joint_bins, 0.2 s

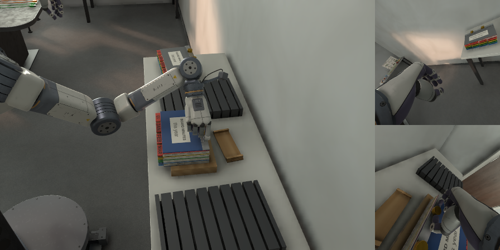R joints 41 5 28 79 -60 -113 74, 504 -515 97, -2 -3 -100, -58 -81 3, 17, tips 16 24 107, 17 67 108, 7 45 63, -10 41 56, -22 42 51. L joints 44 64 -23 131 53 -89 46, 500 290 283, 17 0 -99, -99 0 -17, 10, tips 15 -35 124, 21 -59 126, 4 -60 125, -12 -60 121, -28 -62 109. Torso joints 651. Base. Camera -104 -1003 818, 56 51 -65, 68 -74 0

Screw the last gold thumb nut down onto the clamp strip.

109 131 120 158 154 146 81 45 128 129 128 128 129 128 128 127 130 128 128 130 128 127 129 129 128 128 128 128 127 128 27 128 128 128 128 128 128 128 128 128 128 128 128 128 128 128 127 128 128 128
